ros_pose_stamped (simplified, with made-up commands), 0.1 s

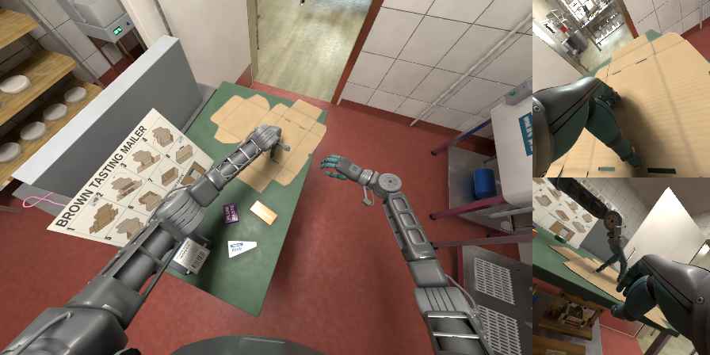R 572 -216 900, 33 54 -77, 39 66 64, 26, tips 15 27 124, 21 67 125, 4 67 125, -12 68 122. L 698 3 875, 4 -1 -100, -98 18 -4, 96, tips 15 14 122, 21 -106 124, 4 -105 125, -13 -107 122. Base. Head 5 66. Camera 220 5 1568, 41 3 -91, 8 -100 0
right_pose: {position: {x: 0.5719, y: -0.2158, z: 0.8998}, orientation: {x: 0.249, y: 0.908, z: 0.325, w: 0.092}}
right_gripper: {position: 0.0258}
right_thumb: {thumb_x: 0.0150, thumb_y: 0.0265, thumb_z: 0.1244}
right_index: {index_x: 0.0210, index_y: 0.0674, index_z: 0.1254}
right_middle: {middle_x: 0.0041, middle_y: 0.0671, middle_z: 0.1254}
right_ring: {ring_x: -0.0125, ring_y: 0.0682, ring_z: 0.1218}
left_pose: {position: {x: 0.6983, y: 0.0026, z: 0.8747}, orientation: {x: -0.640, y: 0.768, z: -0.017, w: 0.010}}
left_gripper: {position: 0.0960}
left_thumb: {thumb_x: 0.0146, thumb_y: 0.0140, thumb_z: 0.1224}
left_index: {index_x: 0.0211, index_y: -0.1057, index_z: 0.1242}
left_middle: {middle_x: 0.0035, middle_y: -0.1049, middle_z: 0.1250}
left_ring: {ring_x: -0.0126, ring_y: -0.1069, ring_z: 0.1215}
base: {forward: 0.0000, left: 0.0000, turn_left: 0.000}
head: {pan: 0.081, tilt: 1.152}

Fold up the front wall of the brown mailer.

right_pose: {position: {x: 0.5710, y: -0.2160, z: 0.8990}, orientation: {x: 0.249, y: 0.908, z: 0.325, w: 0.092}}
right_gripper: {position: 0.0256}
right_index: {index_x: 0.0210, index_y: 0.0673, index_z: 0.1246}
right_middle: {middle_x: 0.0041, middle_y: 0.0671, middle_z: 0.1255}
right_ring: {ring_x: -0.0125, ring_y: 0.0681, ring_z: 0.1218}
left_pose: {position: {x: 0.6958, y: 0.0037, z: 0.8680}, orientation: {x: -0.640, y: 0.769, z: -0.014, w: 0.008}}
left_thumb: {thumb_x: 0.0150, thumb_y: 0.0119, thumb_z: 0.1231}
left_middle: {middle_x: 0.0040, middle_y: -0.1062, middle_z: 0.1253}
base: {forward: 0.0000, left: 0.0001, turn_left: 0.000}
